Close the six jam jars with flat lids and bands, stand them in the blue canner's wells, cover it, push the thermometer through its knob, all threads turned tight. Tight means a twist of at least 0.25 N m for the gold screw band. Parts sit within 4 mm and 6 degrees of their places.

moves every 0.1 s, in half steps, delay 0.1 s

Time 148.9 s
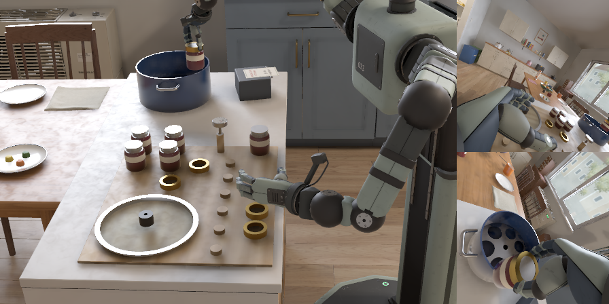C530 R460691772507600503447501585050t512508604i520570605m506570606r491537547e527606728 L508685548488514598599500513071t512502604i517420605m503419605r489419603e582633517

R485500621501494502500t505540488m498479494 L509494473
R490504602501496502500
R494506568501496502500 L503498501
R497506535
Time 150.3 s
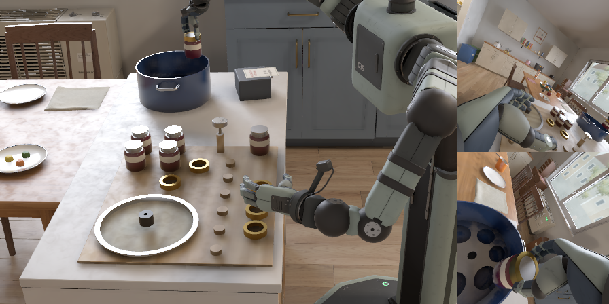C530 R457693795506600503444500583050t513508604i520570605m505569606r491537547e524620735 L509684545489514598599500511071t512502604i517420605m503419605r489419603e583635516

L503498501
hold
hold
R504510500
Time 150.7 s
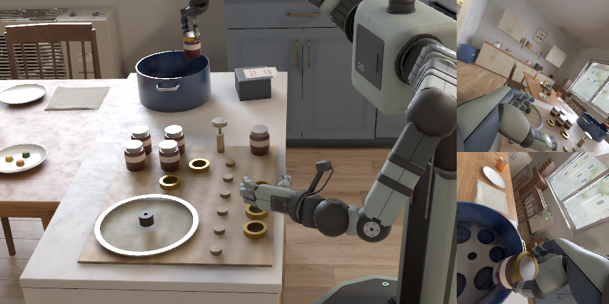C530 R457693795506600503444500583049t513508604i520570605m505569606r491537547e524620734 L509684545489514598599500511071t512502604i517420605m503419605r489419603e583635516

R504528500503500501500
R504552500
R504566500502500499500
R504576500502500499500
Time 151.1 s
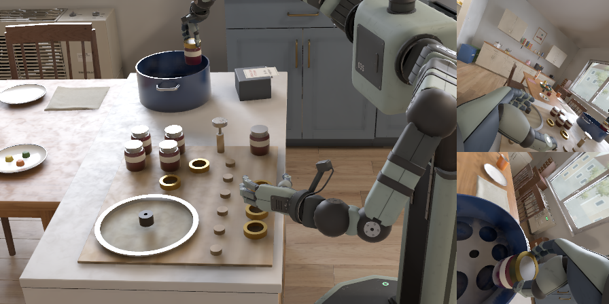C530 R457703795506600505444500583049t513508604i519570605m505569606r491537547e522625735 L509684545489514598599500511071t512502604i517420605m503419605r489419603e583635516

R502576499
R503570498
R503562498
R503550498
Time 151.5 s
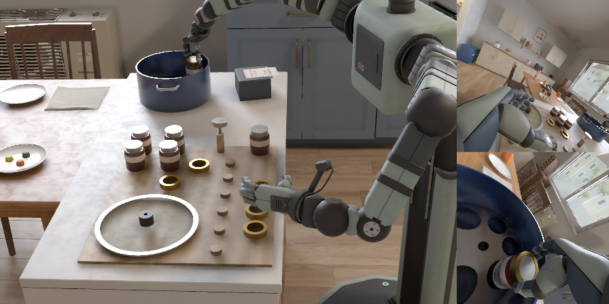C530 R457719795506600505444499583049t513508604i519570605m505569606r491537547e519636735 L509684545489514598599500511071t512502604i517420605m503419605r489419603e583635516

R503540498
R502526499
R502516499
R503506498t502540488m500480494
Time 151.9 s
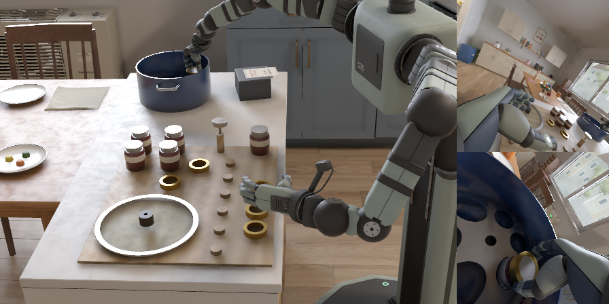C530 R457726795506600505444499583049t513508604i519570605m505569606r491537547e518642734 L509684545489514598599500511071t512502604i517420605m503419605r489419603e583635516

hold
hold
hold
Rt502531493i499483498m500484496
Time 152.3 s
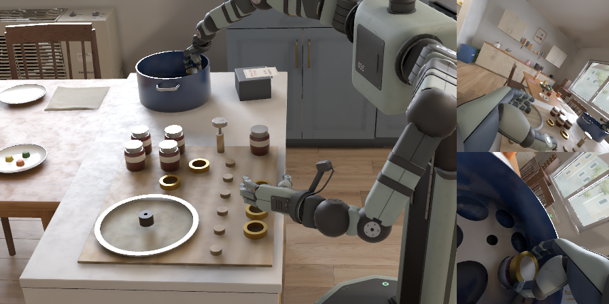C530 R457726795506600505444499583050t512507604i520570605m505570606r491537547e518642734 L509684545489514598599500511071t512502604i517420605m503419605r489419603e583635516

Rt500511499i500494500m500494499
Rt500499500i500501500m500501500
hold
Ri500501500m500501500
Rt500501500i500501500m500501500
R502496499t500498500i500503500m500503500
R502494499t501495500i500507500m500506500r500499502
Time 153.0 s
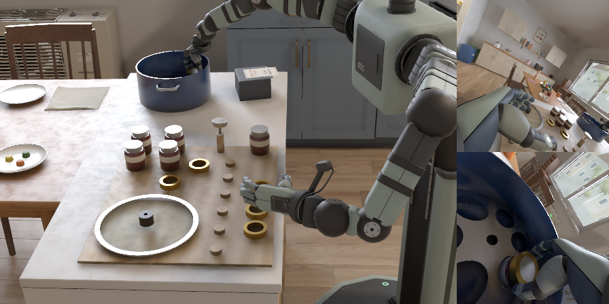C530 R457726795506600505444499583056t512504604i520573605m505572606r491537547e518642734 L509684545489514598599500511071t512502604i517420605m503419605r489419603e583635516

R503482501t501492500i500509500m500508500r500498505
R504466500t501492500i500509500m500509500r500498506
R504442495500498500500t500496500r500498506
R505424485500496500500t500499500i500501500m500502499r500499504
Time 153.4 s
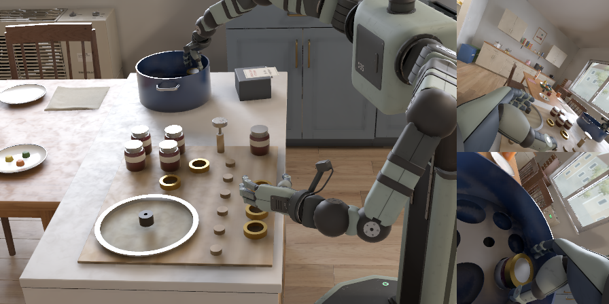C530 R457720795506600505443499582074t513496604i520584605m505582606r492534553e519636735 L509684545489514598599500511071t512502604i517420605m503419605r489419603e583635516

R512426456498490501500t500502500m500499499
R523442425498482501500i500498500r500500501
R529462393500474500500i500498500m500499500r500500501
R532480372500468500500
